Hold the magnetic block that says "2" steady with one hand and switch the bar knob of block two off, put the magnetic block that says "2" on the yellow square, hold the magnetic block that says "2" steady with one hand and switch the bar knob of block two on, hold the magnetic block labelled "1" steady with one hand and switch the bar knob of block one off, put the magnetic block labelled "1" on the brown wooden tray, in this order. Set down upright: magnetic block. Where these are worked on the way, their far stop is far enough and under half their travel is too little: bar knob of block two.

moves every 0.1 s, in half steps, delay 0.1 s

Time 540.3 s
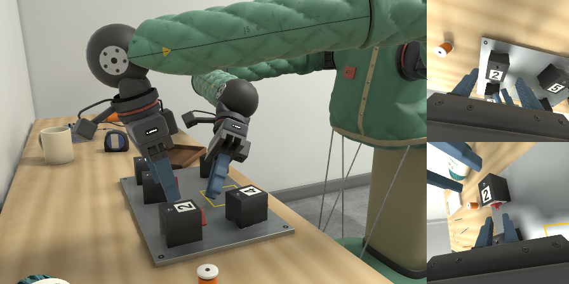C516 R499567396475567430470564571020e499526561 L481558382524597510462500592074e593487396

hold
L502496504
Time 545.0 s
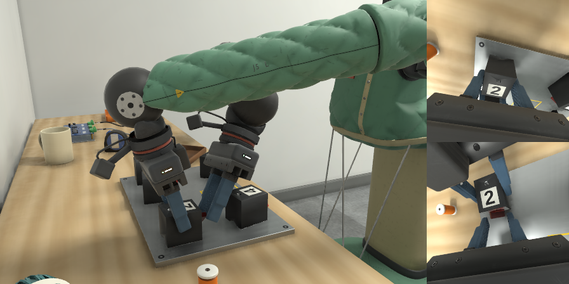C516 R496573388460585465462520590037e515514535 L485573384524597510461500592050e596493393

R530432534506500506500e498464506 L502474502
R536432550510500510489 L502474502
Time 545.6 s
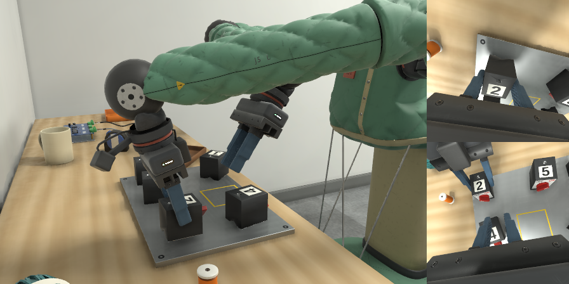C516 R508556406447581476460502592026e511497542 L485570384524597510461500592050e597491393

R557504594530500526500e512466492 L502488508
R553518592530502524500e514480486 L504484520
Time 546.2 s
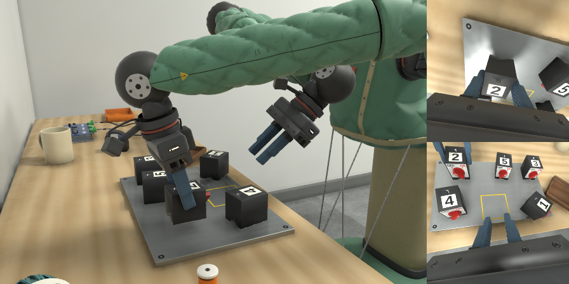C516 R522561430429570497464467587026e512484543 L487567396523597510461500592050e599489392

L547486606e514494494
L551492602e516498492
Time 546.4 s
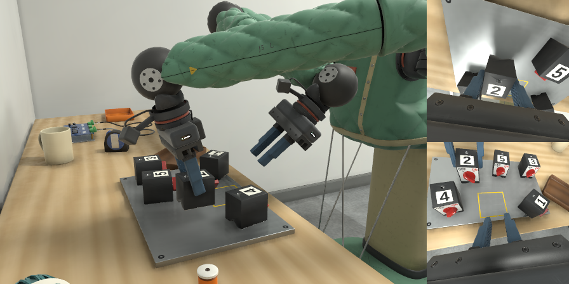C516 R523562431428570498465466587026e513484542 L491566407524597509462501593050e602487391

L557500592e518502490
L553502576e514506492
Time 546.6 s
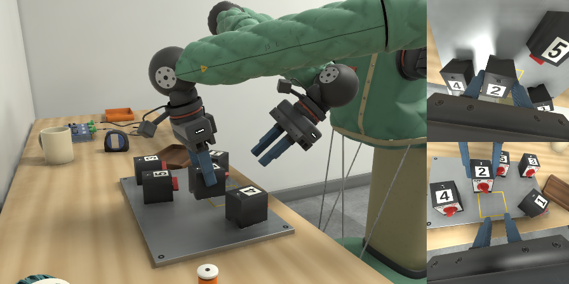C516 R523562430428570498465466587026e513484542 L497567417524597509462500593050e606485390

L536500548e506508496
L520498524e496510500
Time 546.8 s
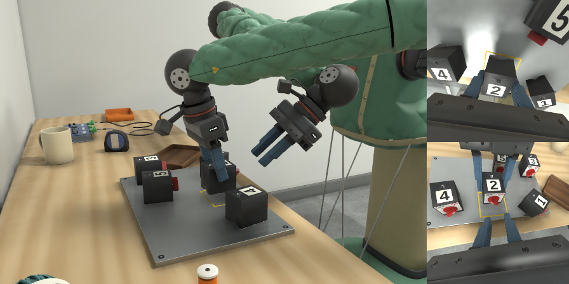C516 R523562430428570498465466587026e513484542 L502568424524597509462500593050e609485388

L510494510e492508502
Le488508504
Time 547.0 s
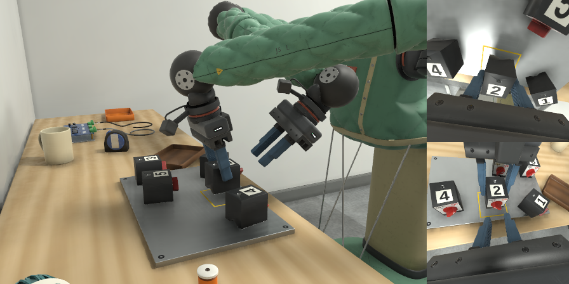C516 R523562430428570498465466587026e513484542 L504569426524597510462500593050e610485388

hold
hold
R500500502 L500498502
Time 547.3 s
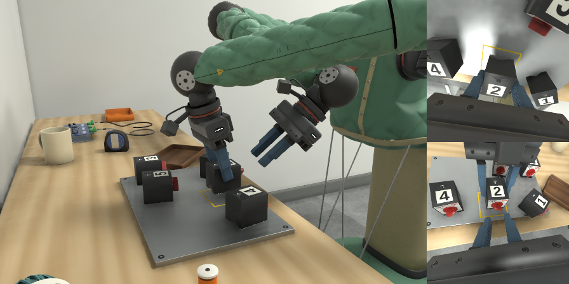C516 R523562430428570498465466587026e513484542 L504569426524597510462500593050e610485388

R500508502 L500506502500502500500
R498518502 L500512502
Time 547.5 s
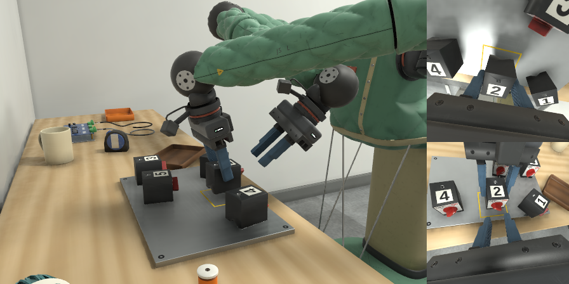C516 R523562430428570498465466587026e513484542 L504569426524597510462500593050e610485388

R498522504 L500510502
R498518504 L500504502
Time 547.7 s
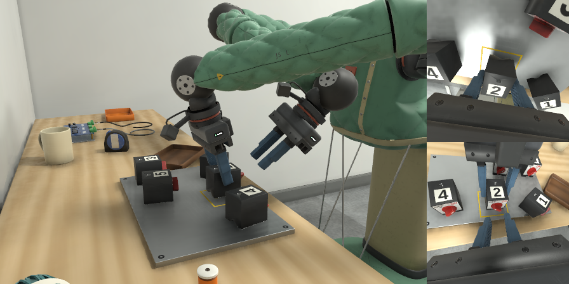C516 R522564430428570498465466587026e513486541 L504571426524597509463500593050e610486387

R500508504 L502504504500500500514
R500500502
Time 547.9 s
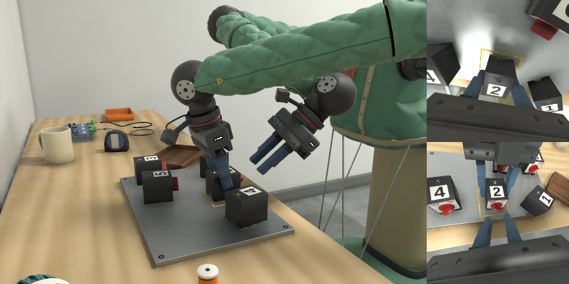C516 R522567430428570498465466587026e513487541 L504573426524597510463500593050e609487387

hold
hold
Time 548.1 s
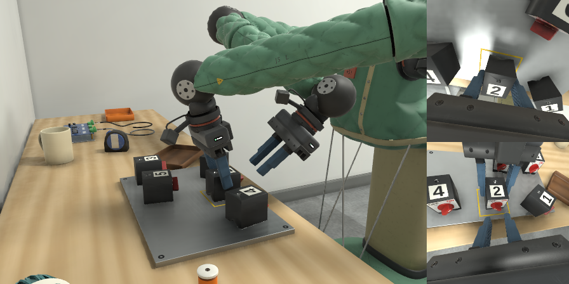C516 R522567430428570498465466587026e513488541 L504573426524597509463500593051e609487387

hold
hold
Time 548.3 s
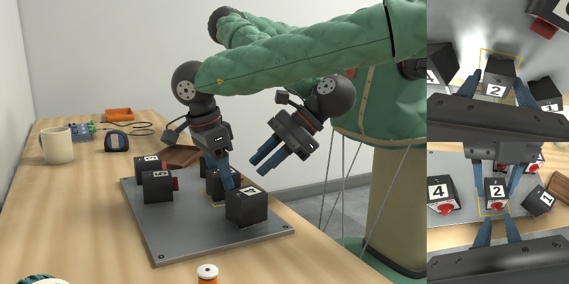C516 R522567430428570498465466587026e513488541 L504573426524597510463500593064e609488387

hold
hold
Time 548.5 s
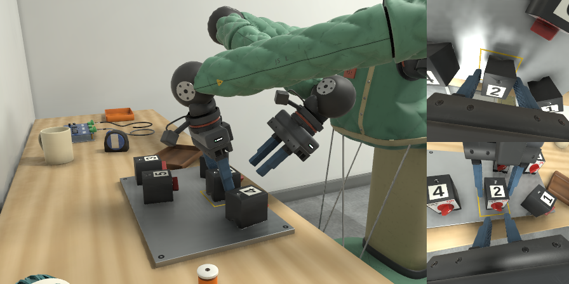C516 R522567430428570498465466587026e513488541 L504573426524597510463500593064e609488387

R498500502
R494504502 L502496502500500500460
R486510504 L500496502500500500460
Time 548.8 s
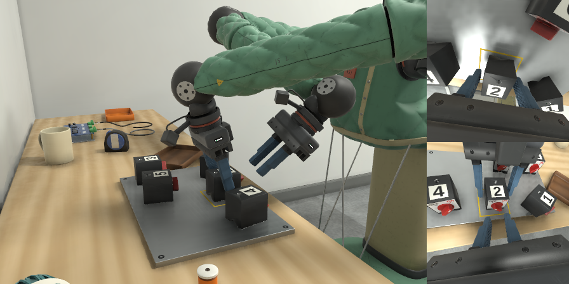C516 R522567430428570498465466587026e513488541 L504573426524597510463500593064e609488387

R480516504 L500496502500500500460
R476520502 L500496502500500500460
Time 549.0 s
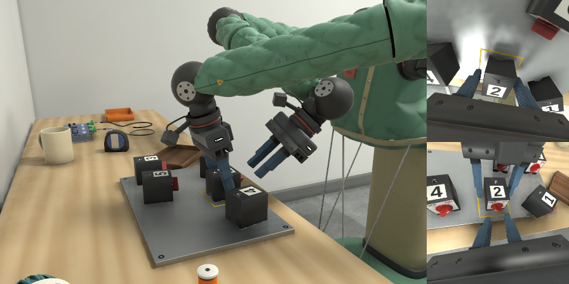C516 R520569430428570498465466587026e512489541 L504573426524597510463500593059e609488387

R478522502e500520494 L502496502500500500490
R480520502e500520494 L502496502500500500490
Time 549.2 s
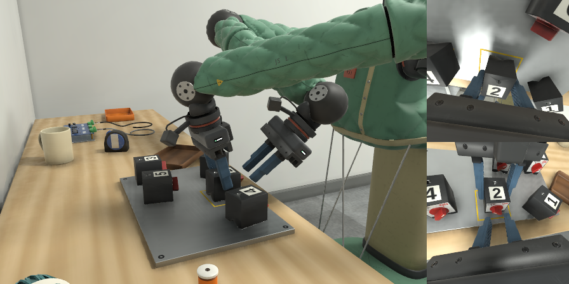C516 R517571430428570498465466587026e512490542 L504573426524597510463500593050e609488387

R486512502 L502496502500500500490
R492506502
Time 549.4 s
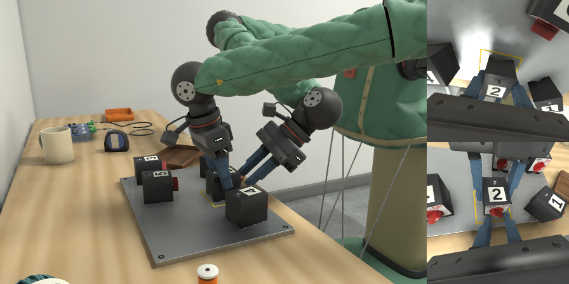C516 R515574430428570498465466587026e511491542 L504573426524597510463500593050e609488387

hold
hold
